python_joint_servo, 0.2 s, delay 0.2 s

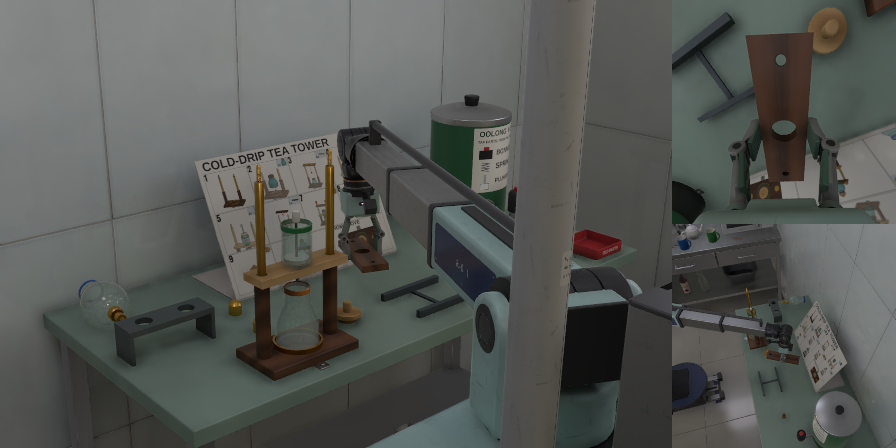R joints 26 89 216 216 -2 -93 -1, 833 -393 98, -8 0 -100, 43 90 -4, 55. Torso joints 684. Base. Camera -512 799 791, 72 -60 -33, -64 -77 0
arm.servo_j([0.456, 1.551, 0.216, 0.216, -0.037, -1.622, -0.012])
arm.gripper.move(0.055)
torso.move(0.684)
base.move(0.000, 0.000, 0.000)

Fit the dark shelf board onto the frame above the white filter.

arm.servo_j([0.397, 1.660, 0.194, 0.194, -0.024, -1.713, 0.405])
arm.gripper.move(0.045)
